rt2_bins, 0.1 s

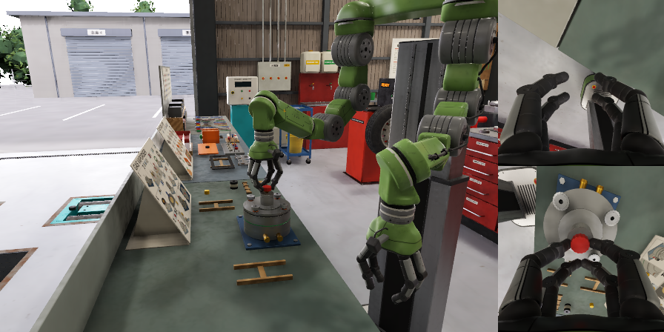R 492 -144 161, 0 0 -100, 100 -5 0, 23, tips 18 -20 146, 18 19 146, -18 6 146, -18 -6 146. L 514 354 100, -1 0 -100, 18 -98 0, 37, tips 19 27 146, 18 -26 147, -18 -26 147, -18 27 146. Base. Camera 1040 719 519, -48 -83 -28, -87 50 -1

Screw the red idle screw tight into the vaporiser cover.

0 125 129 128 128 128 84 239 129 127 128 128 129 128 128 128 128 128 127 128 128 128 128 128 128 128 179 128 128 128 128 128 128 128 128 128 128 128 128 128 128 128
